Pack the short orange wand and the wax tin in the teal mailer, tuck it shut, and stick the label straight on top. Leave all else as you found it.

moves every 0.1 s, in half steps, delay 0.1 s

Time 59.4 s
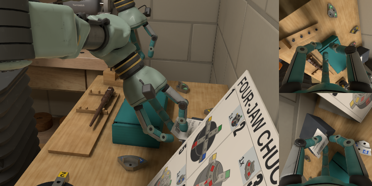C525 R519584384559579480426562525023t500481646i516510647m482510647e455520334 L503573474536593489592463487024t500520646i517490647m483490647e443529538

Rt500505500i495497500m505498500
Ri495497500m505497500
Rt500505500i495497500m505497500
Rt500505500i495497499m505497500
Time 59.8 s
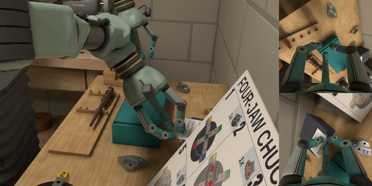C525 R519584384559579480426562525011t500487646i511506647m487508647e455520334 L503573474536593489592463487024t500520646i517490647m483490647e443529538

Rt500505500i495497499m505497500
Rt500501500i495497499m505497500
Rt500499500m505497500
Rt500504498i496497497m504497497
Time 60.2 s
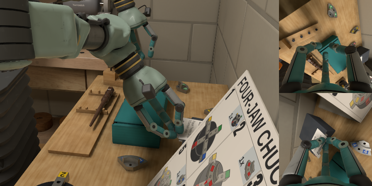C525 R519584384559579480426562525002t500490647i507505647m492505647e455520334 L503573474536593489592463487024t500520646i517490647m483490647e443529538

Rt500508496i492495494m508495494
Rt500511495i489493492m511494492
R497496501493498502500
R499494502485498506500
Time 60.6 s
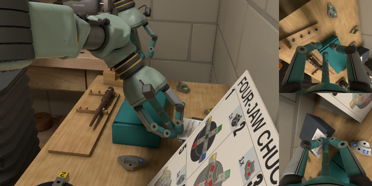C525 R519584384559579480426562525000t500491646i506504646m494504646e455520334 L503573474536593489592463487024t500520646i517490647m483490647e443529538

R499492504476496509500
R500490506473494510500
R500490506469492511500
R500490506468492513500
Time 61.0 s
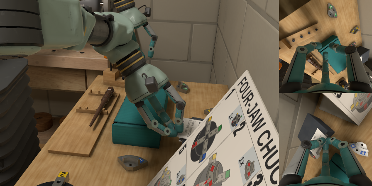C525 R519584384556578473422561517000t500492646i506504646m494504646e457516340 L503573474536593489592463487024t500520646i517490647m483490647e443529538

R500492506468492515500
R499490508468492515500
R501490509468492515500
R501492509468492515500
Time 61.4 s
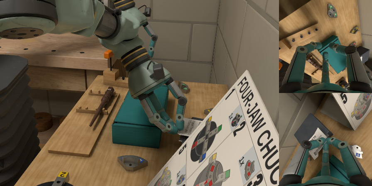C525 R519583385551576461417556502000t500492646i506504646m494504646e459512350 L503573474536593489592463487024t500520646i517490647m483490647e443529538

R501492509467492517500
R501492509467494517500
R501494509469494517500 L498496493500510500500
R501494509470494515500 L501494485502522501500
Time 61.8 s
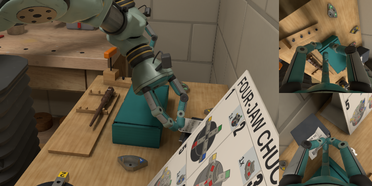C525 R520582386546572448412547488000t500492646i505504646m494504646e461509361 L503573474536593489592463487024t500520646i517490647m483490647e443529538

R499490508474494515500 L503492478504534501500
R500486506477496513500 L504492474506540502500
R497476501 L503492472506544502500
R497462497497498501500 L501490471504546501500
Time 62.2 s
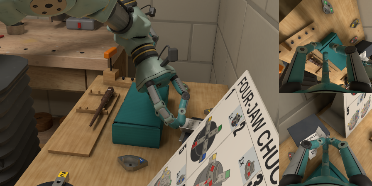C525 R520581388541567438409535478000t500492646i505504646m494504646e461509372 L504572471533593485589464471024t500520646i517490647m483490647e445528537

R494456494515498494500 L501490471504546499500
R494460492529498489500 L503490472506546500500
R495466490539498485500 L504492470506546502500
R494468492544496483500 L506490470506546502500
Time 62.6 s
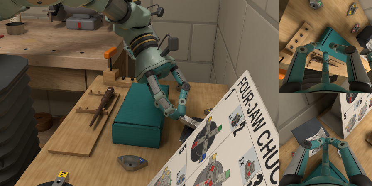C525 R520575388543569441410538479000t500492646i505504646m494504646e459504368 L504571466528594479578466447024t500520646i517490647m483490647e447527533

R492472497544496483500 L504490470506546502500
R488474504544496483500 L503490472506546502500
R482478515543496485500 L503492472506546502500
R475486530543494485500 L503492472504546501500
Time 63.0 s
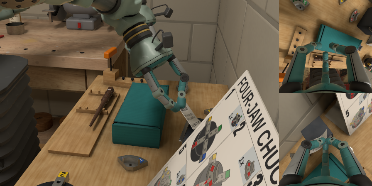C525 R519570388551577461415551488000t500492646i505504646m494504646e456503352 L506570461520595476560469427024t500520646i517490647m483490647e449525529

R463498555543492485500 L503492472504546501500
R449510578540490486500 L503492472504546501500
R440516594540490486500 L505492472506546500500
R435520601540490486500 L505490472506546500500
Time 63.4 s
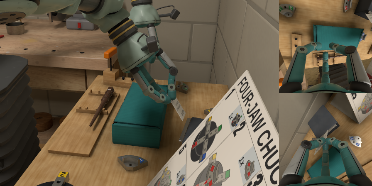C525 R514570396559579483420560499000t500492646i505504646m494504646e455507342 L506569456512596474539472412024t500520646i517490647m483490647e452523523

R434520605543490485500 L503490472506546502500
R435520601542488487500 L503490472506544502500
R444516587535490488500 L502492475506540502500
R458512564528492492500 L503492478504536499500
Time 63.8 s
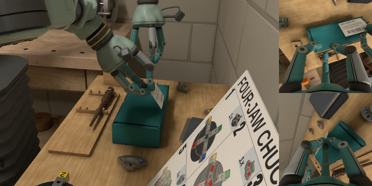C525 R504573415566575506425566509000t500492646i505504646m494504646e458515343 L507568451504597475513475404024t500520646i517490647m483490647e455520515

R472506539516496495500 L501496485502524501500
hold
R494498506503498499500
hold
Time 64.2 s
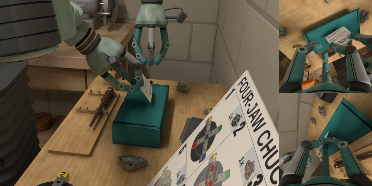C525 R498575423569571517427567515000t500492646i505504646m494504646e460519345 L508568448500597477498477403024t500520646i517490647m483490647e456519510

hold
hold
R498504499493502502500 L496504499504488499500t500501500i501499500m499500500
R497512501487504502500 L495514496508476501500
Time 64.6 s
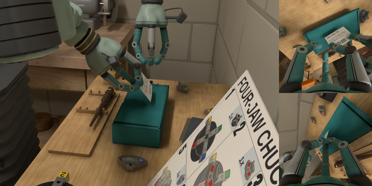C525 R498575424569570518427567515000t500492646i505504646m494504646e460520345 L508568448499597477498477403024t500520646i517490647m483490647e456519510

R499518502478506503500 L492522491512464502500t500501500
R497520503473508504500 L492526491511458504500
R497522503472506503500 L493528489513454504500
R494522504474504502500e508480559 L492528491513454504500
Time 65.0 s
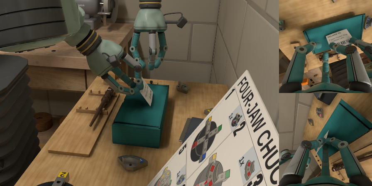C525 R498578424568573508427567510000t500492646i505504646m494504646e461517351 L507571447502598482515482403026t500521646i518489647m482490647e457519508

R494522506474502502500 L493528489514454502500
R492522506474500502500 L493528489514454502500
R492522506474500502500 L493528489514454502500
R492520506475500500500 L493530489513454504500
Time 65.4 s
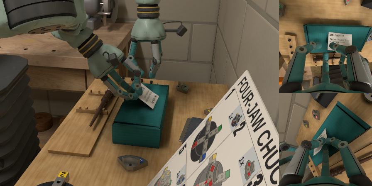C525 R497583424567574495426567501000t500492646i505504646m494504646e462514362 L507576446503600491541491410026t500521646i518489647m482490647e458520505

R494518506474500502500 L494532487509454503500
R494516504474500502500 L494534485506456502500
R496512505476500503500 L494534485504458501500
R494510504479500501500 L494534485502462501500e510536482
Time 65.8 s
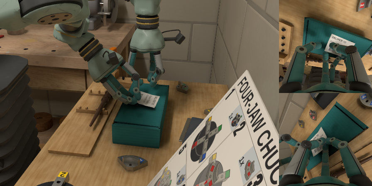C525 R497586425566573484425566490000t500492646i505504646m494504646e462512372 L506582444503600498565497424026t500521646i518489647m482490647e460523500

L497536491500474500500
R497502501492500499500 L496538494
L497530497
R498500499t500506496i492495495m508496495 L498524499m499499500
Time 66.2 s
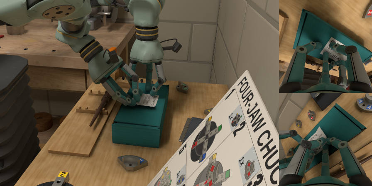C525 R496588425566572477425564484000t500492646i505504646m494504646e462511378 L506589442502600499577498436025t500521646i518489647m483490646e461528499

Rt500502499i497498499m503498499
Rt500499500i501500500m499500500 L497518501t500501501
Rt500498500i502501500m498501500
Rt500497500i503502500m497502500 L497518501t500502501i500501501m499500501
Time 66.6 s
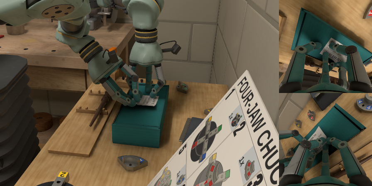C525 R496588425566571476425564484000t500491647i505504647m493504647e462512378 L506590442504600499577496437025t500520646i518489646m483490646e461529499

Rt500496500i504502500m497502500
Rt500496500i506503500m497502500 Lt500503502m498500502
Ri507503500m497502500
Rt500499500i508503501m496502501
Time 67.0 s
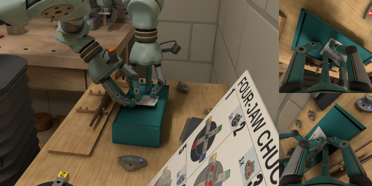C525 R496588425566571476425564484006t500486647i507506646m491506646e462512378 L506590442504600499577496436025t500520646i518489646m483490646e461529499

Ri509503502m495502501
Rm494502502 Lt500503502
Ri509502503m493502502 Lm497499502
Rm493502502 Lt500504502i501501501
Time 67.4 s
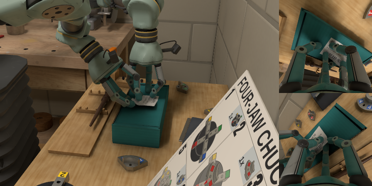C525 R496588426566571477425564484010t500485647i510507645m491507645e462512378 L506589442503600499577496436025t500520646i518489646m483490646e461529499

Rm493502502
Ri499499500m499500500 Li501502501
R492496499i496499499m501500500
R481494500i495499499 Lt500505502
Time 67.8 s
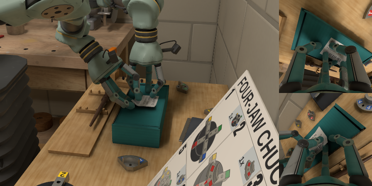C525 R496588425566571476425564484018t500485647i517509648m485508647e462512378 L506589442504600499577496437025t500520646i518489647m483490647e461529499

R468492502m502500500 Lm496498502
R458492505 Lm496498501
R453486508
R453476503501500503500t500496500i504502500m497502500 L498516499t500507501i502501500m494497501
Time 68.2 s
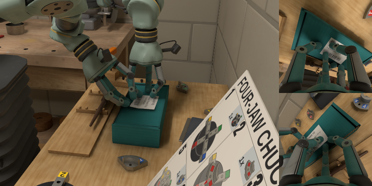C525 R491587426566571477425564484014t500485647i513508647m487508647e462510379 L505589442503600499577497437025t500520647i518489647m483490647e461529499

R456458486507502504500t500487500i511506500m489506500 L498500499i503500500
R463444460514506509500t500485500i513507500m487507500 L499480497t500507502m494497502
R472434425522512516500t500489500 L496470482t500507502
R478432400529518520500 L491468463t500502501i501499500m499499500
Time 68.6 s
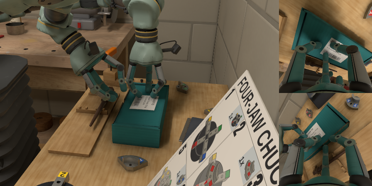C525 R484581424564574478423563487032t500475647i520512646m480512647e460506376 L506589443503600499577497436031t500525647i520490646m479488647e461529499

R481432386533520521500 L486484453t500497499i499499500m503501499
R483434387533518521500 L487504456t500495499
R487444405528514518500 L493526470m503501499
R489458431521512513500 L496538486
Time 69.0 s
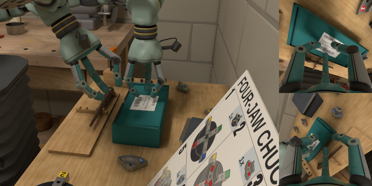C525 R481570407553584487416554506044t500470647i526515647m474515647e455503347 L504586436503600499577498436032t500525647i520489647m479488647e462526494

R494476462 L499534497
L497516503t500502500i502499500m499500500
L496500505t500503500
R502498501499500502500 L497480501
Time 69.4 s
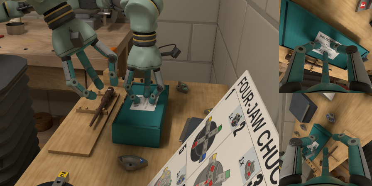C525 R479565398547588492414548515044t500470647i526515647m474515647e449504333 L504589434503600499577497436029t500522646i519489646m480489646e462529492

L496470488t500503501i503498501m498498501
L493468470t500501501i501499501
L488484460m500499500
L488504460t500499500
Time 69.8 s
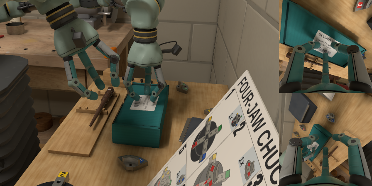C525 R480565397546588492413547515044t500470647i526515647m474515647e449504333 L504586432502600499577498436034t500525647i522488647m479488647e462526490

R497498501 L492526472
L496540488
L497534497
L497516501t500502500i501500500m499500500
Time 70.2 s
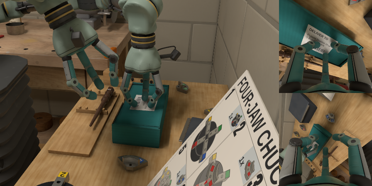C525 R479565397547588492413547515044t500470647i526515647m474515647e449504333 L503589426503600499577498436033t500524647i521487647m479487647e463528486

L497500503m498500500
L496480499t500503500i502499500m498499500
L496470488i502499501
L492468472
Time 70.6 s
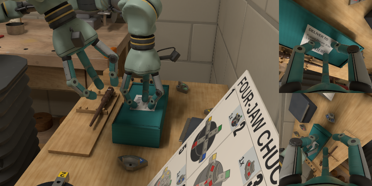C525 R480565397547588492413547515044t500470647i526515647m474515647e449505333 L503589426503600499577498436035t500525646i522488646m478488646e463528486

L489484463t500499500
L487504462i499500500
L492526474
L496540488
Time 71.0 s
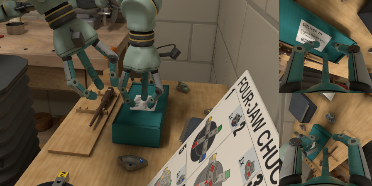C525 R479565397547588492413547515044t500470647i526515647m474515647e449504333 L502586421502600499577498436037t500526646i523487647m477487646e462526481

L499534497
L497516501t500502500i502499500m499499500
L497498503t500503501i503499501
L497476503t500506501i506497502m496498501
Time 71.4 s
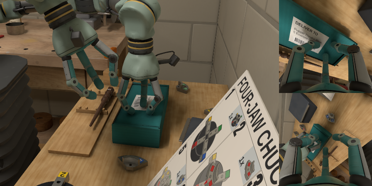C525 R479565397547588492413547515044t500470647i526515647m474515647e449504333 L502590419503600499577497436035t500525646i521487646m477487646e463529479

L497450509500502500500t500506501m496497501
L496426520497508497500m498498500e495464522
L492420550492518493500t500501500i501499500
L488426580489530490500t500499500i499500499
